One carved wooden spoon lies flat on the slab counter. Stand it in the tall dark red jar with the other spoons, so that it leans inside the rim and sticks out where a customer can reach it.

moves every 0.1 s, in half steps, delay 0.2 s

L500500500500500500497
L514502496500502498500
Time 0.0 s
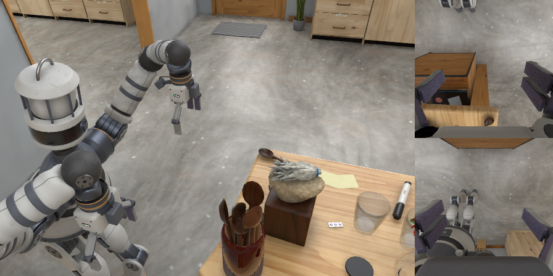C541 R440663356500600500465500406120e382633335 L477661459500600500535500594120e449633513

L535504491497506496480
L564508481495510493500
L589512475492514489474
L603514472490516487500
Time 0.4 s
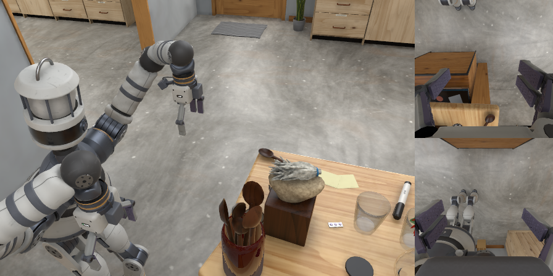C541 R440663356500600500465500406120e382633335 L483662457502600498539501592100e451634510

L609516471490518485472
L609516473490518483500e537522459
L609518473491518481486e537528459
L607520473491518479500
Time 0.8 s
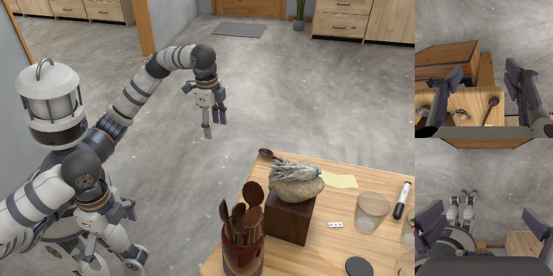C541 R440663356500600500465500406120e382633335 L504664452509599491549503587062e457637502

L609522473489518479500
L602522476489516479500
L590520479491514481500
L570516484494512483500
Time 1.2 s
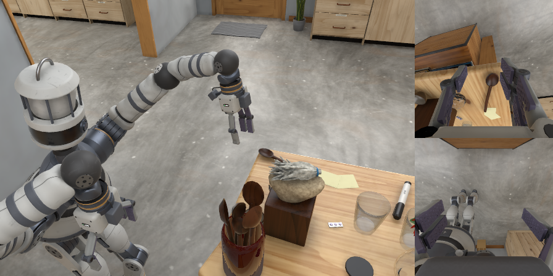C541 R440663356500600500465500406120e382633335 L524669447519597483559503580056e464642492

L551510487494510487500
L531506492
L516502496497502494500
hold
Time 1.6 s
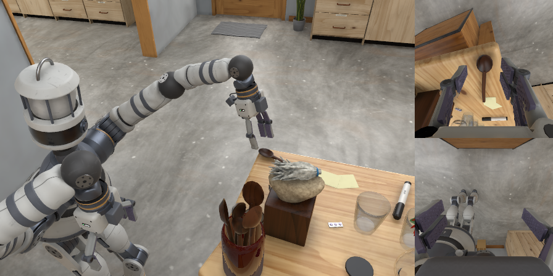C541 R440663356500600500465500406120e382633335 L534671445525594478565501576056e467646486

hold
hold
L503512495
L507526491
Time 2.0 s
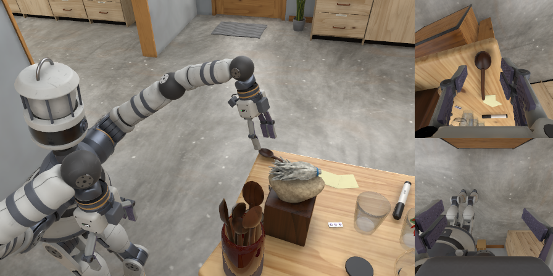C541 R440663356500600500465500406120e382633335 L535671444526594478565500576056e466646487

L509538489
L511540490
L509532493
L505522495
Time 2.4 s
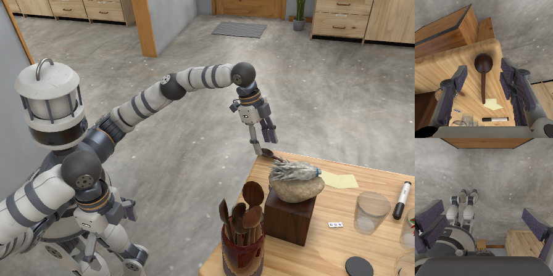C541 R440663356500600500465500406120e382633335 L537677443526594478565500576056e468648488

hold
hold
L500500500
L500500500500500500470
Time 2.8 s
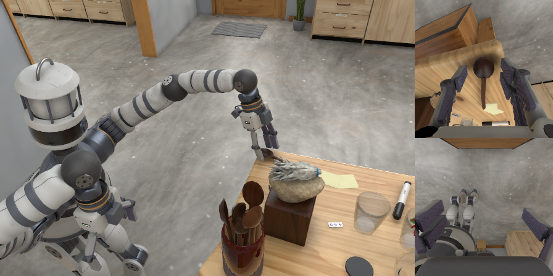C541 R440663356500600500465500406120e382633335 L537680442526594478565500576056e468649489

hold
hold
hold
hold
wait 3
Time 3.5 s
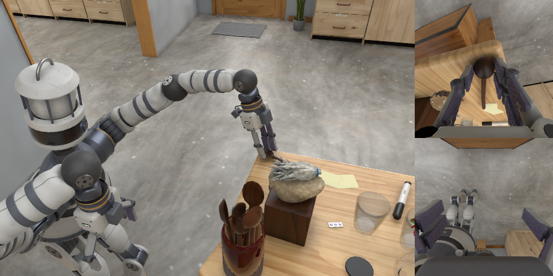C541 R440663356500600500465500406120e382633335 L537680442526594478565500576034e468649489

hold
L500500500500500500504
hold
hold
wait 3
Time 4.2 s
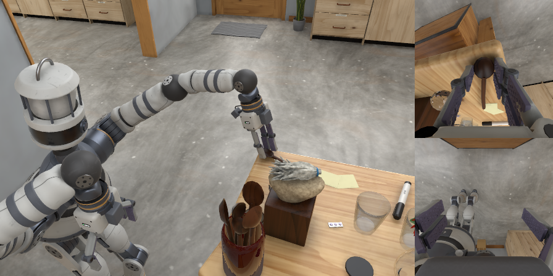C541 R440663356500600500465500406120e382633335 L537680442526594478565500576034e468649489

hold
L497488505505508495500
L494472513511518488500
L491450521517530479500e483478525
L488436530520538473500e481474535
L486428530524544468500
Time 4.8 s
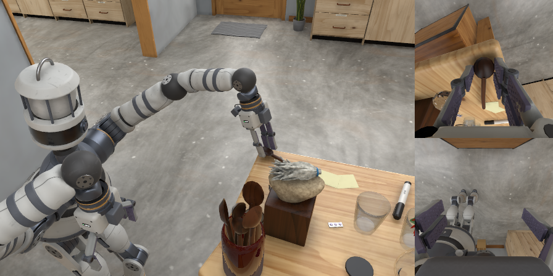C541 R440663356500600500465500406120e382633335 L537677443529593480570493571034e467646491

L484432530524546470500
L485430524524544470500
L485430522524544470500
L486432516524544468500
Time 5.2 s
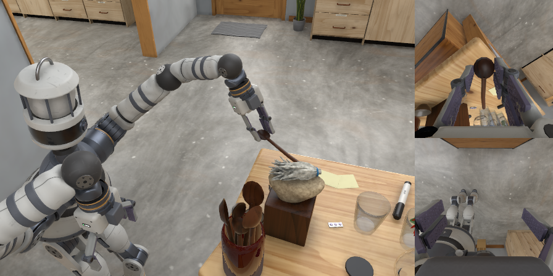C541 R440663356500600500465500406120e382633335 L534663449542589483584469545034e462641498

L487432510524544468500
L488432502526544468500
L487434494524542466500e482488517
L488434486524542466500e484492514
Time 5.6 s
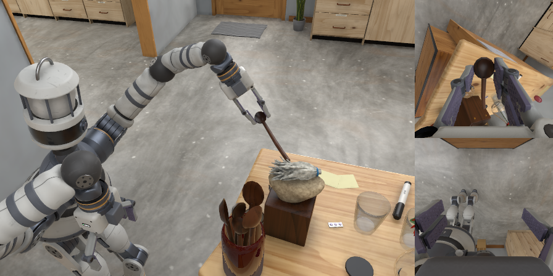C541 R440663356500600500465500406120e382633335 L531650452556581483583446513034e457636503

L489434479521542465500e492498513
L490432473521542463500e497500508
L491438467519542463500e503506508
L492438459519542463500e506508501
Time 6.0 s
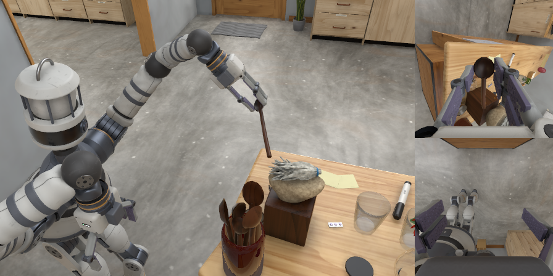C541 R440662356500600500465500406120e382633335 L529637449568570477568429481034e455635505

L491438453519542461500
L491442447517542461500
L490444443517542459500
L487446437517542459500
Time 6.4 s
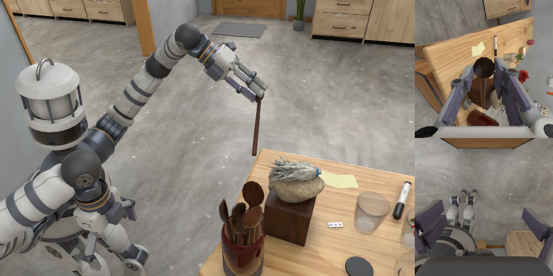C541 R440663356500600500465500406120e382633335 L527625441575556466539420455034e455636505

L487450433517542459500
L486454429515542460500
L486456425514542458500e514510484
L483460424514540458500e517512479
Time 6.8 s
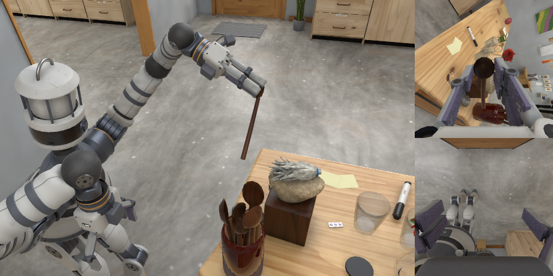C541 R440663356500600500465500406120e382633335 L525615429576541450503420440034e456635502

L481462422514538456500
L477464418512538456500
L476468416512536456500
L474470415512536454500
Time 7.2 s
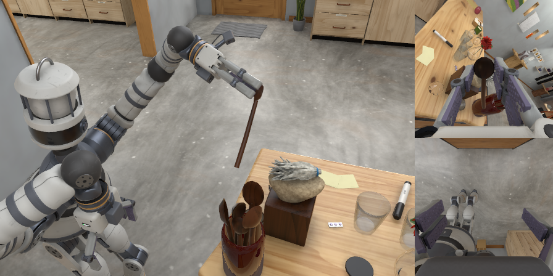C541 R440663356500600500465500406120e382633335 L521607414570525433464432436034e458637497

L472472415512534452500
L468476416512534452500
L466478416512532452500e517518447
L469484424510530456500
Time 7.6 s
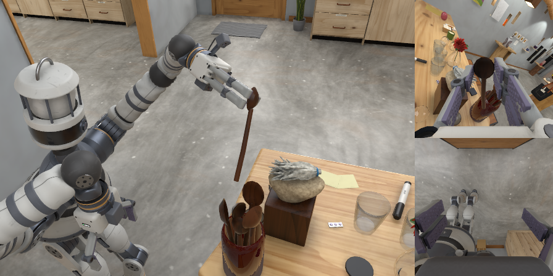C541 R440663356500600500465500406120e382633335 L516601397558512420432453444034e460638489

L475488435507526463500
L479492452504518471500
L485496468501512480500
L492498483
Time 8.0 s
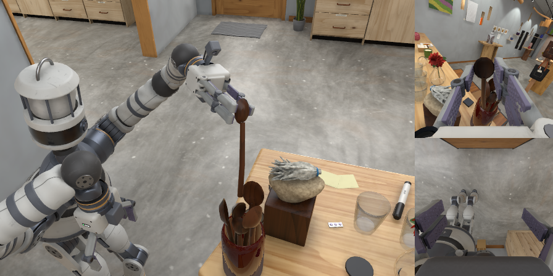C541 R440663356500600500465500406120e382633335 L510598383544503410413478456034e462641480

hold
L500500500
hold
hold
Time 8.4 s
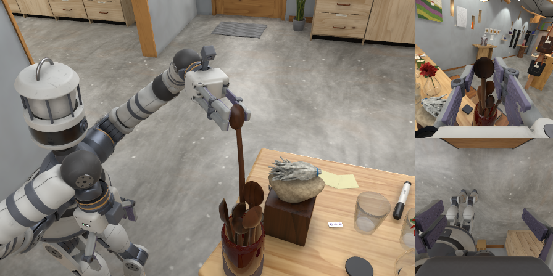C541 R440663356500600500465500406120e382633335 L509598380541501409410484459034e463641479

L499512496502500500500
L499524492
L498540488
L500550484502500500500
L500556482
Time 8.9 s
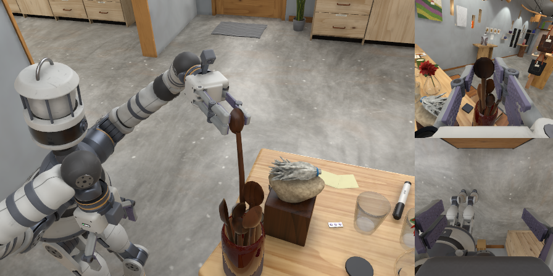C541 R440663356500600500465500406120e382633335 L509602379541501409410485459034e464642480

L499560478502500502500
L501566476502500502500e515522506
L502572471504500501500e516524498
L502578469506502501500
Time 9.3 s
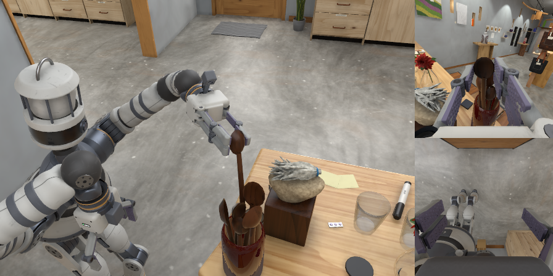C541 R440663356500600500465500406120e382633335 L509613375542502409410485459034e466646483

L500578470506502499500
L500578472506500499500
L500578472508500501500
L501570476508500501500e511520488
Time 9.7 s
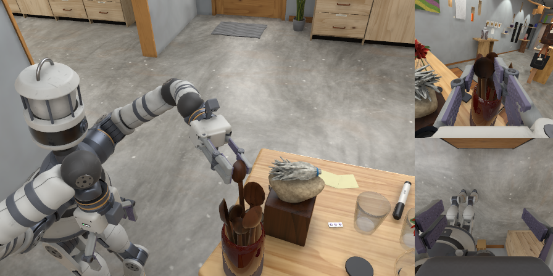C541 R440663356500600500465500406120e382633335 L509628369541505409410486459034e469650482

L501558480508502501500e511520488
L502540488e507514493
L501524494504500499500e503506495
L500518498
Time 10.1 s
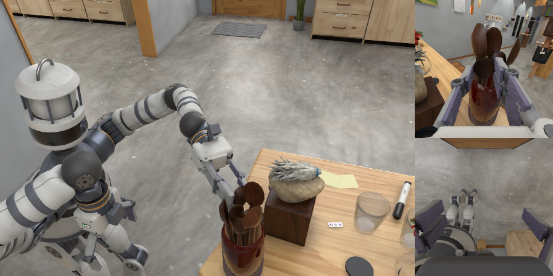C541 R440662356500600500465500406120e382633335 L509639365540510409410488459034e470653480

hold
hold
hold
L502500500
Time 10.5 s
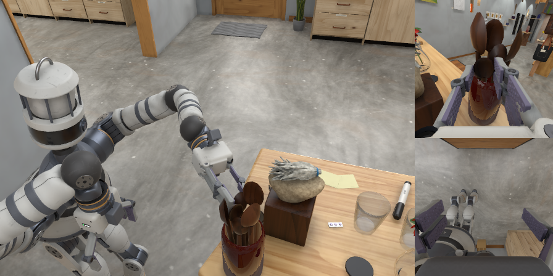C541 R440663356500600500465500406120e382633335 L509641364540511409410488458034e471654480

L502500500500500500513
hold
hold
hold
hold
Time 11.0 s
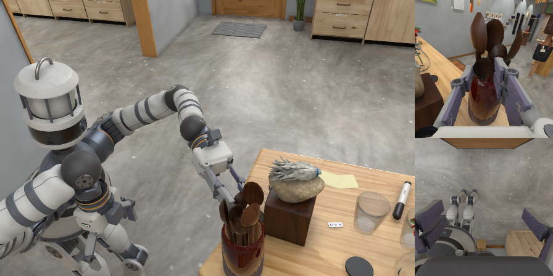C541 R440663356500600500465500406120e382633335 L509641364540511409410488459036e471654480

hold
L498498502
L492498515
L485498534500500500509
L474498558
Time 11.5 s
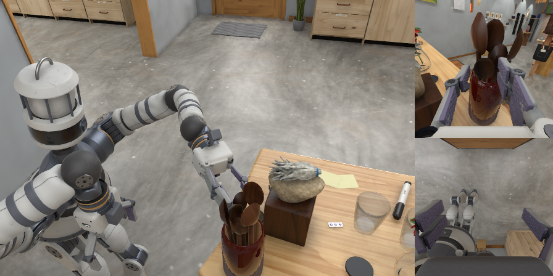C541 R440663356500600500465500406120e382633335 L509641365540511409410488458047e471653481

L466496575500500500528
L461492584e492500588
L461490584502500502528e487500583
L469492571e488504570
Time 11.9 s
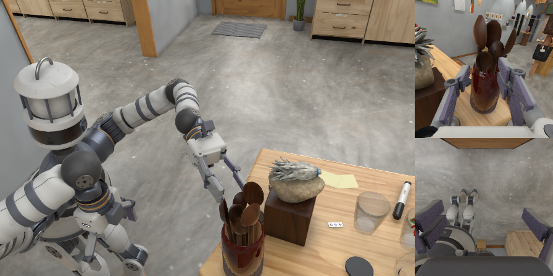C541 R440663356500600500465500406120e382633335 L504641376541510409410488458062e470653495

L477492552
L487496526
L495500509
hold
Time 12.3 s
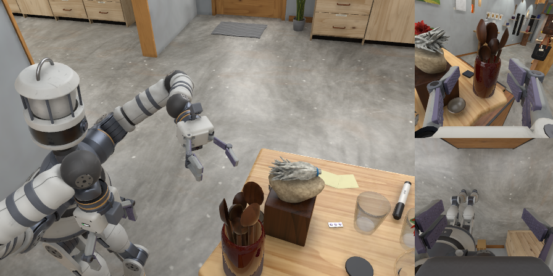C541 R440662356500600500465500406120e382633335 L498639389541511409410488458080e468653505

hold
hold
hold
L500500500
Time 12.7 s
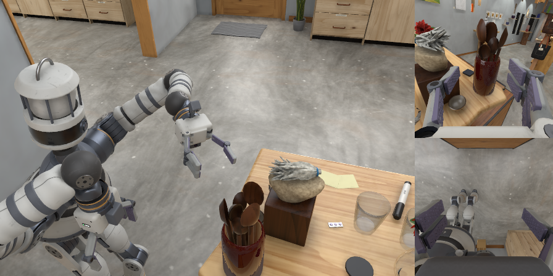C541 R440663356500600500465500406120e382633335 L498639389541511409410488458080e468653505

hold
hold
hold
hold
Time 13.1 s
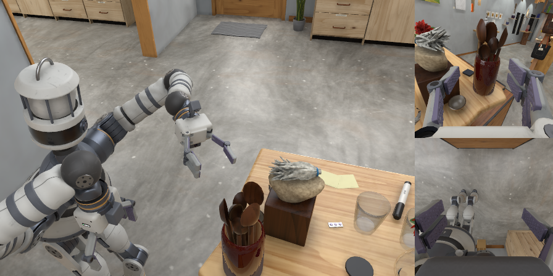C541 R440663356500600500465500406120e382633335 L498639389541511409410488458080e468653505

hold
hold
hold
hold
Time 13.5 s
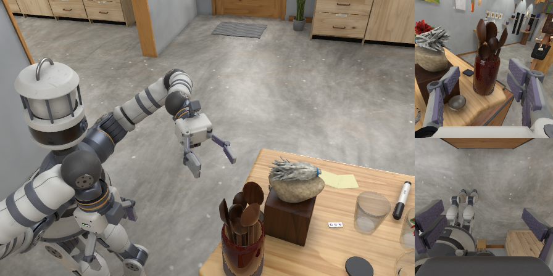C541 R440663356500600500465500406120e382633335 L498639389541511409410488458080e468653505

done
